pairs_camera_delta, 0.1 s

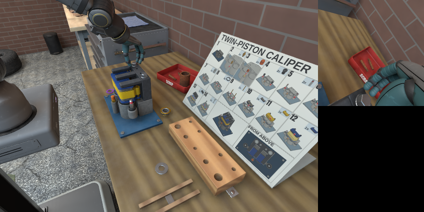R -93 -165 674, 3 79 61, 66 -47 58, 29, tips 13 18 104, 20 60 105, 5 60 106. Base. Camera 457, -3 -79 -62

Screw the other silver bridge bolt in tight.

position x=+0 y=+0 z=+0 grip=-8 thumb thumb_x=+0 thumb_y=+5 thumb_z=+0 index index_x=+0 index_y=-4 index_z=+0 middle middle_x=+0 middle_y=-6 middle_z=+0 | base forward=+0 left=+0 turn_left=+0.0
